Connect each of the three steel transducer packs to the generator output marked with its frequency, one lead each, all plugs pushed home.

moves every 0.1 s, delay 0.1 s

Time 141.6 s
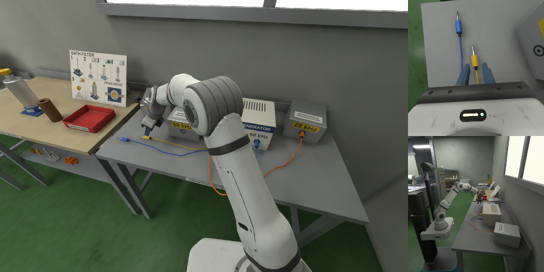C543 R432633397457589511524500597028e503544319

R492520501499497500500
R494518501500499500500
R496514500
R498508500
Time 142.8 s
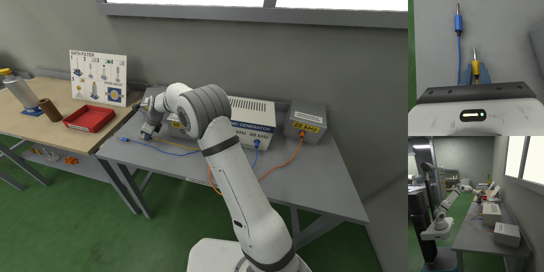C543 R428643398456590508518500598016e499550323

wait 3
R500489500500505500500
R500478500500511500500
R501472499500517500500
R502475499500522500500
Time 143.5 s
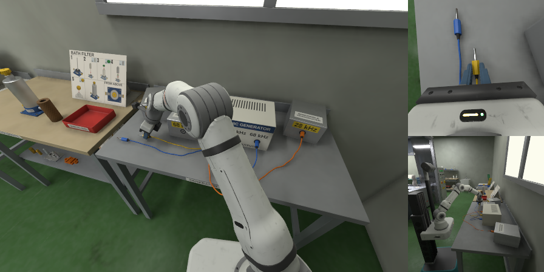C543 R428639398457590511525500597015e500547321

R502484499500526500500
R502491499501528501500
R504498502500529500500
R506500506500529500500
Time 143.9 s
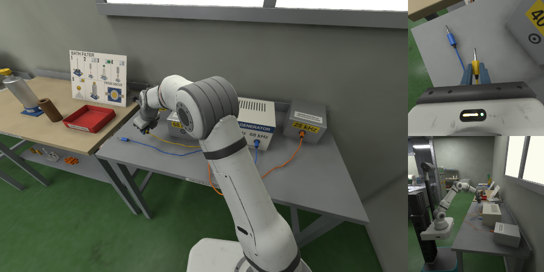C543 R428632398463589526557500582015e501541314

R508501512500529500500
R509501516500529501500
R511501521500530501500
R511501524500529500500
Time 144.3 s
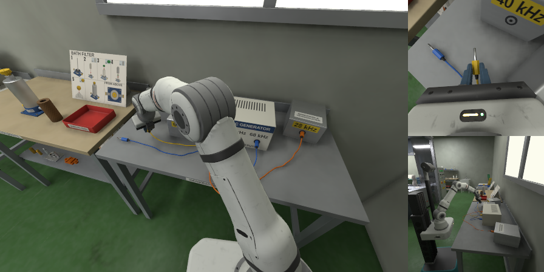C543 R432632402477590538585500552015e499542313

R509501524500525500500
R507501522500520500500
R505500519500514500500
R502500515500509500500
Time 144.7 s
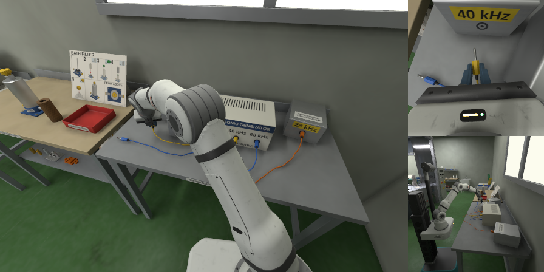C543 R435632412492590544598500519015e495548318

R501500510500505500500
R500499506501503500500
hold
hold
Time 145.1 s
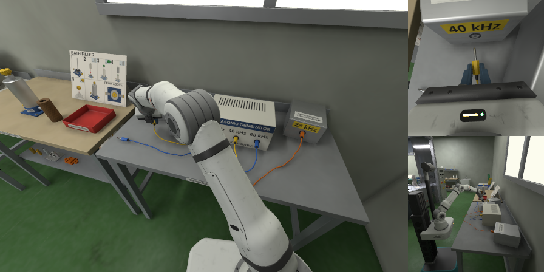C543 R436632416496590544600500509015e493551321

hold
R500500500
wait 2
R501500506
R502501513500501500500
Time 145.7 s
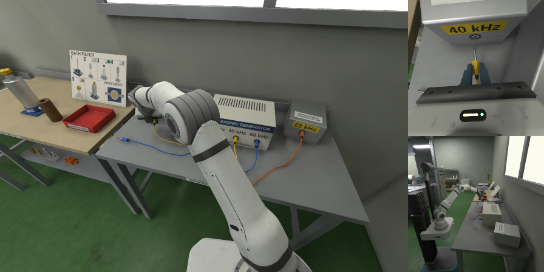C543 R436632417496589545600500509015e493552321

R502502515
R500501513
R499499511
R499499512
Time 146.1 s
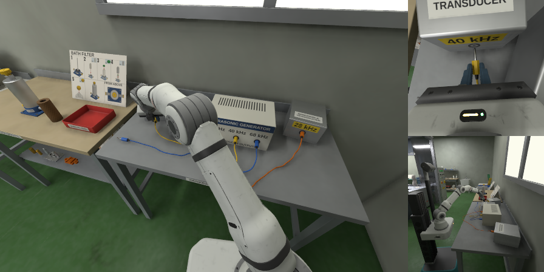C543 R436633422496589545600500508015e493555324

R499500513
R499500513
R499500515
R499500516
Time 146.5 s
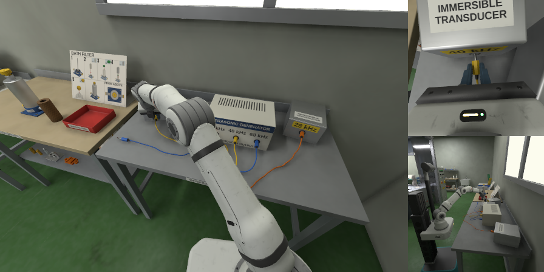C543 R436633427497590544600500508015e492560328

R499500515
R499501514
R499501509
hold
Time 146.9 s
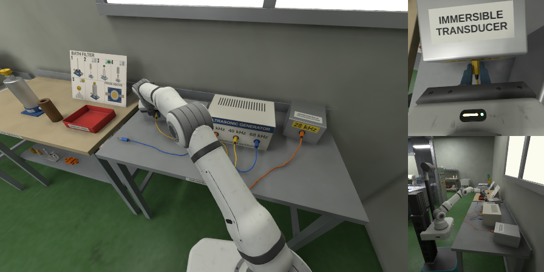C543 R436633431497590544600500508015e491565331

hold
R500501502
R500501498
R500501497
hold
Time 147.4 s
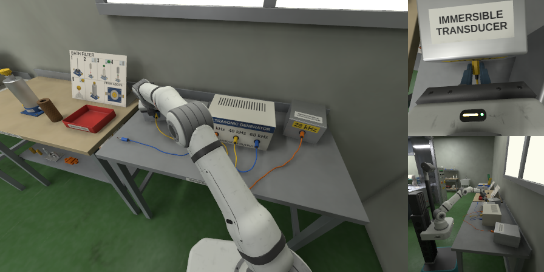C543 R436633430496589545600500508015e491563330

R500500497
hold
R500500497499500500513
hold
hold
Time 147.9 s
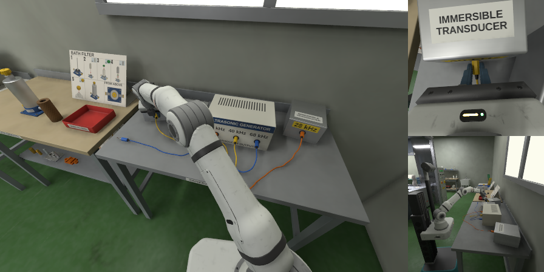C543 R436633430496589545600500508019e491563329

hold
hold
hold
R501490495500499500500
R501480490500498500500
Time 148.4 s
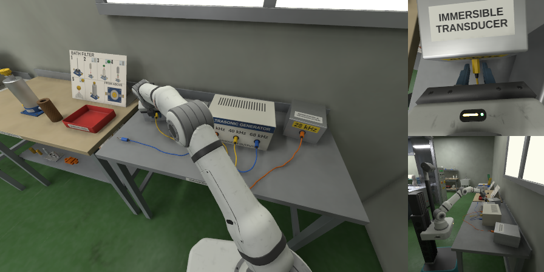C543 R436633430496590544600500508028e491563329

R498471483500493500500
R494472478500487500500
R487481475499481500500
R481491474499477499500
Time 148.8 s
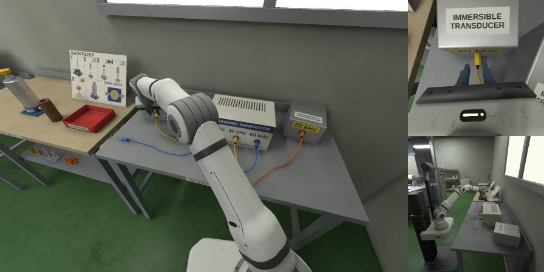C543 R435623424492589544598500518028e494554324

R477500475499475499500
R477502475499474500500
R477503475499475500500
R477505475499475499500
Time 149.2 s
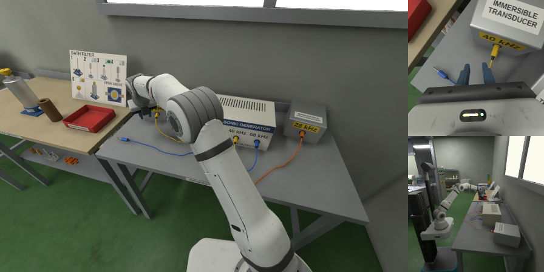C543 R426621413478590538586500551028e495549319

R476507475499475499500
R476507475499474500500
R476509476500474500500
R477512477500475499500
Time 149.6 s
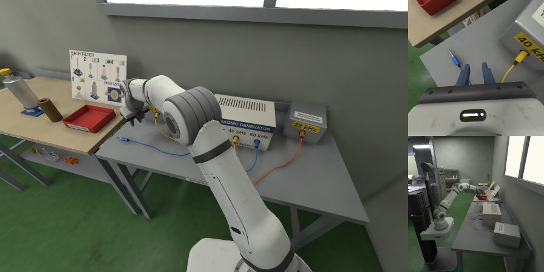C543 R416624403467591526563500578028e493549318

R479513480499479499500
R483513485499483499500
R488513492500488500500
R492511496500493500500
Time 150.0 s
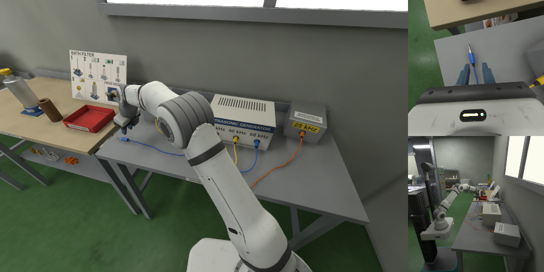C543 R408629395462591515536500593028e490552318

R495508498500496500500
R498505499
hold
R500499500
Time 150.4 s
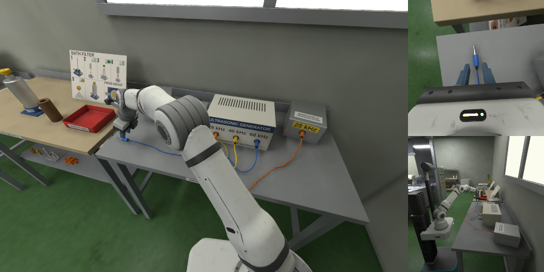C543 R405633393461591512529500596028e488554319

hold
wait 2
R497504501500498500500
R494510502500496500500
R492516502
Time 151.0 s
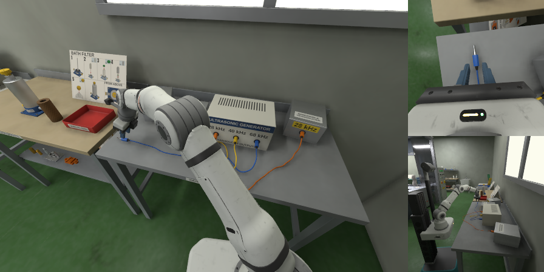C543 R405633394460591512528500596028e488555320

R493519502
R494516501
R496514501
R498508500
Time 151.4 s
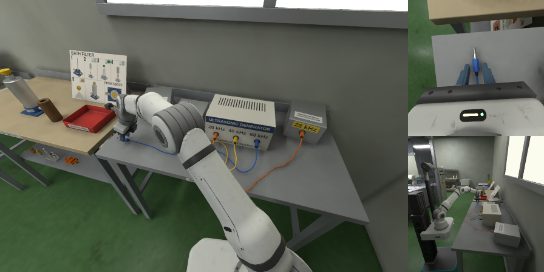C543 R402640394460591510525500597028e485560322

R500504500
R500502500
R500501500
R500500500500500500472
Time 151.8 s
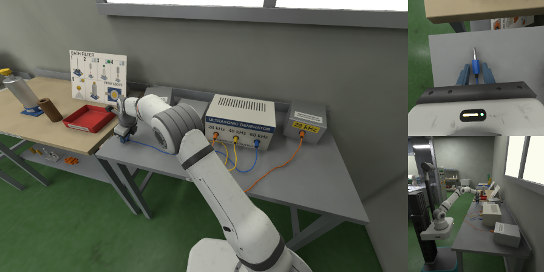C543 R401642395460591510525500597028e484561323

hold
hold
hold
hold
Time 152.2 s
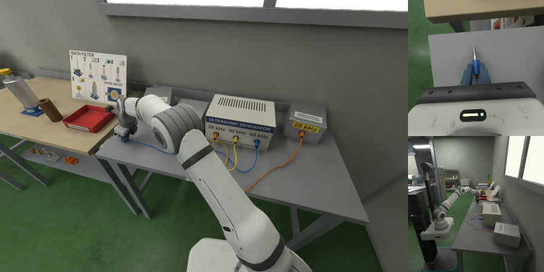C543 R401643395460591510525500597016e484561323

hold
R502492499500504500500
R506484499500510500500
R513479497500516500500
R520480495500520500500
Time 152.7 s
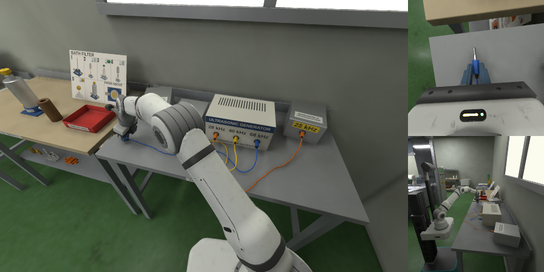C543 R402640394461591513531500595015e485559321

R528484493500524500500
R535487491500526500500
R539491489500527500500
R541494488500527500500
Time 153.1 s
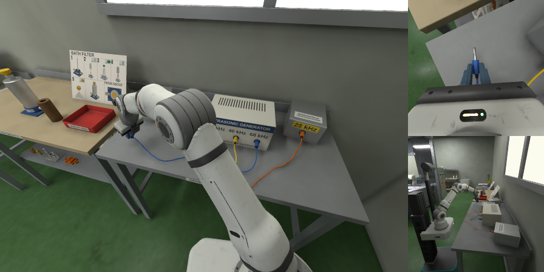C543 R413633392467591525560500580015e492546313

R543497487500526500500
R545498487499526500500
R546499487499527500500
R546501487500527499500
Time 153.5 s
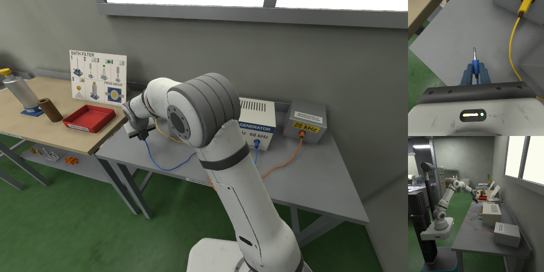C543 R431631387478591536586500552015e500536305

R546501487500527499500
R546501488499527500500
R546501490499527500500
R544501492500526500500
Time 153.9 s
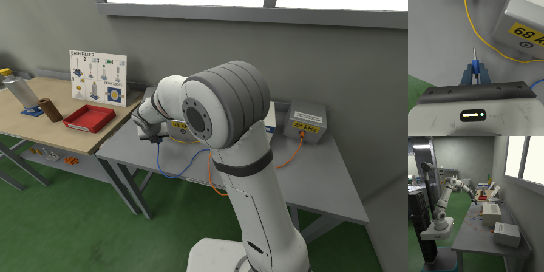C543 R450632381493591541599500516015e507529298

R537501495500523499500
R529500498500518499500
R520501501500513500500
R513500503500509500500
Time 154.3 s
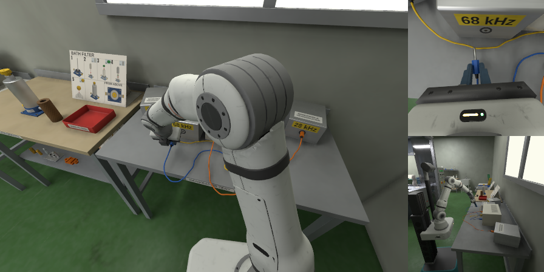C543 R466632379507591541599500483015e511527295

R507499504500505500500
R503500504
R501500502500501500500
hold
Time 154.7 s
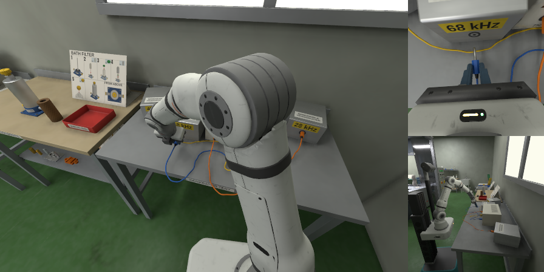C543 R470632380511591540597500474015e512527296

hold
hold
R502500507
R505500514
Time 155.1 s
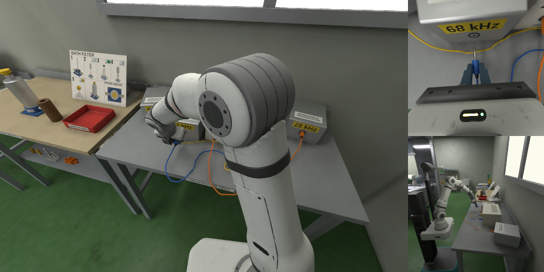C543 R470632380511591540597500474015e512527296

R505501515
R504500512
R503499511
R503499511
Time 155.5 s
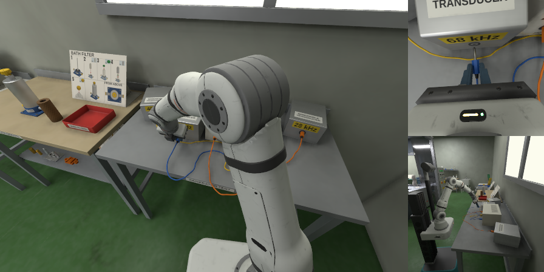C543 R471632386511591540597500474015e512528299

R503500512
R503500514
R503500515
R504500516
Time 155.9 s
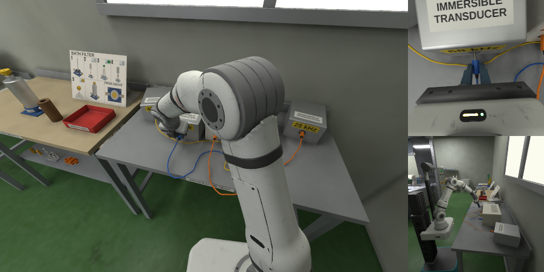C543 R473632391511591540596500474015e511530302

R503500515
R503500514
R502500509
hold
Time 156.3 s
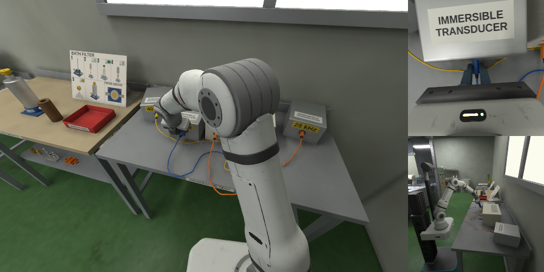C543 R474632394511592539596500474015e511531305

hold
hold
R500500503
R499500498
R499500497
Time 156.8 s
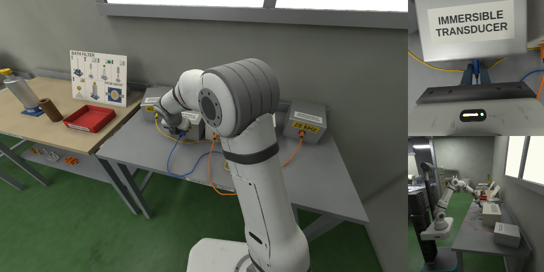C543 R474632394511592539596500474015e512531305

hold
hold
R499500497500500500513
hold
hold
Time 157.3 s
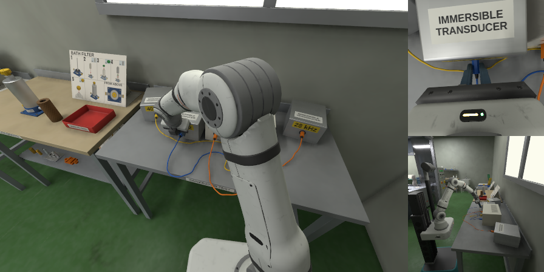C543 R474632394511591540596500474015e511531304

hold
R500500500
hold
hold
hold
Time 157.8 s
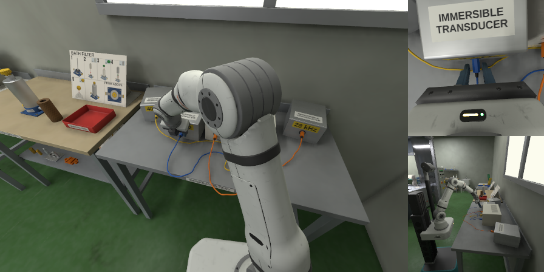C543 R473632393511591540597500474028e511531304

R499492496
R498483491
R496473485
R495467480500500500532
R493462476
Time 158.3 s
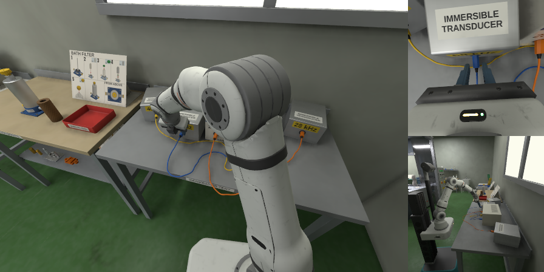C543 R472626390511591540597500474028e513528300

R493461474
R493467477
R495474481
R497482487499500500500
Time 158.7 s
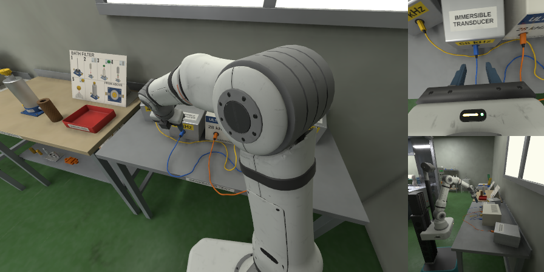C543 R470611380511591541597500474050e517523289

R498488491
R498494495
R499497497
hold
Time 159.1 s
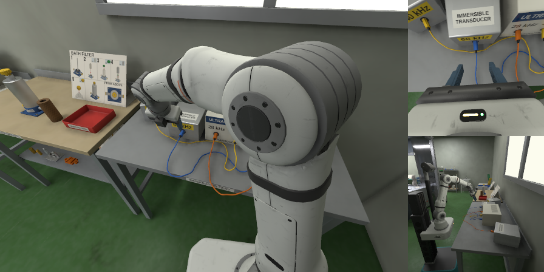C543 R468605376511591540597500474060e519521285

R500499499
hold
hold
hold
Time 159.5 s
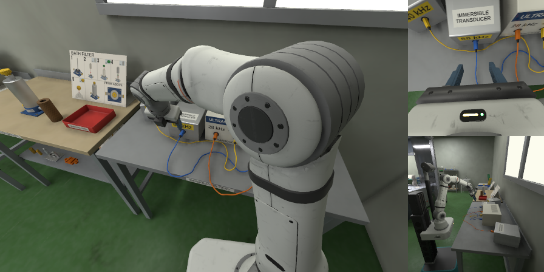C543 R468605375511591540597500474060e519521285

hold
hold
hold
hold
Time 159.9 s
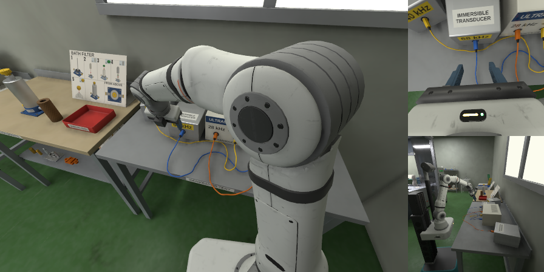C543 R468605375511591540597500474060e519521285

hold
hold
hold
hold
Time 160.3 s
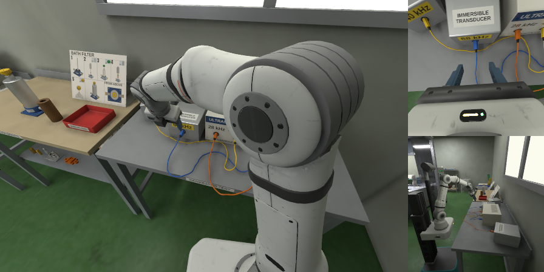C543 R468605375511591540597500474060e519521285

done
